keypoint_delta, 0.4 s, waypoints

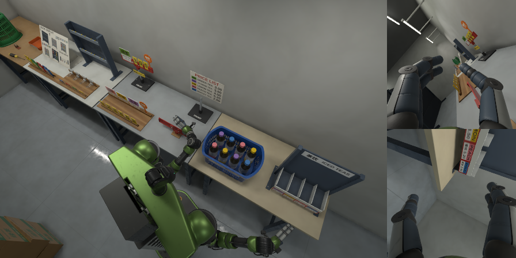R 518 1334 88, 83 39 40, 16 -85 50, 126, tips 0 -75 146, 12 74 147, -12 74 147. L -131 1242 848, -64 -33 70, 25 77 59, 31, tips 0 25 145, 12 -24 147, -12 -24 147. Base. Camera 1442, -1 86 52, 100 1 0

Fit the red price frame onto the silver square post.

R500500500i500500500m500500500 L505488509477576482445595468i500501500m500500500 B500499500
